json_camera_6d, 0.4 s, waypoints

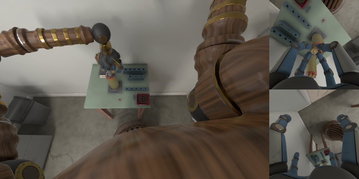R 667 -88 480, 0 43 90, -93 34 -16, 195, tips 0 -110 179, 109 0 179, 0 109 179, -109 0 179. L -148 -127 702, 0 43 90, -5 90 -43, 31, tips 0 25 179, 26 0 179, 0 -25 179, -25 0 179. Base. Camera 824, 0 -43 -91
{"right": {"position": [0.667, -0.088, 0.480], "rotation": [0.372, 0.839, -0.397, -0.928, 0.336, -0.159], "gripper": 0.195, "thumb": [0.000, -0.110, 0.179], "index": [0.109, 0.000, 0.179], "middle": [0.000, 0.109, 0.179], "ring": [-0.109, 0.000, 0.179]}, "left": {"position": [-0.148, -0.127, 0.702], "rotation": [0.999, 0.041, -0.019, -0.045, 0.903, -0.427], "gripper": 0.031, "thumb": [0.000, 0.025, 0.179], "index": [0.026, 0.000, 0.179], "middle": [0.000, -0.025, 0.179], "ring": [-0.025, 0.000, 0.179]}, "base": [0.000, 0.000, 0.000]}

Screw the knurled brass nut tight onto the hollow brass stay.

{"right": {"position": [0.667, -0.088, 0.479], "rotation": [0.372, 0.840, -0.396, -0.928, 0.336, -0.158], "gripper": 0.195, "thumb": [0.000, -0.110, 0.179], "index": [0.109, 0.000, 0.179], "middle": [0.000, 0.109, 0.179], "ring": [-0.109, 0.000, 0.179]}, "left": {"position": [-0.148, -0.127, 0.702], "rotation": [0.745, -0.602, 0.287, 0.667, 0.672, -0.321], "gripper": 0.031, "thumb": [0.000, 0.026, 0.179], "index": [0.026, 0.000, 0.179], "middle": [0.000, -0.026, 0.179], "ring": [-0.026, 0.000, 0.179]}, "base": [0.000, 0.000, 0.000]}
